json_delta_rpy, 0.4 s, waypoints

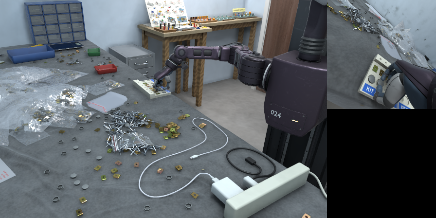R 129 -587 10, 0 0 -100, 92 -39 0, 6, tips 15 25 90, 15 51 92, 6 37 58, -8 35 51, -18 34 46. Base. Camera 899 302 512, -59 -67 -45, -75 66 1

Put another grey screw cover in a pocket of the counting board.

{"arm": {"position": {"x": -0.1, "y": 0.1, "z": 0.0}, "grip": 0.14, "thumb": {"thumb_x": -0.1, "thumb_y": -4.3, "thumb_z": 0.3}, "index": {"index_x": 0.0, "index_y": 4.3, "index_z": -0.1}, "middle": {"middle_x": 0.0, "middle_y": 0.1, "middle_z": -0.7}, "ring": {"ring_x": -0.1, "ring_y": 0.0, "ring_z": 0.0}, "little": {"little_x": 0.6, "little_y": -0.1, "little_z": -0.6}}, "base": {"forward": 0.1, "left": 0.0, "turn_left": 0.0}}
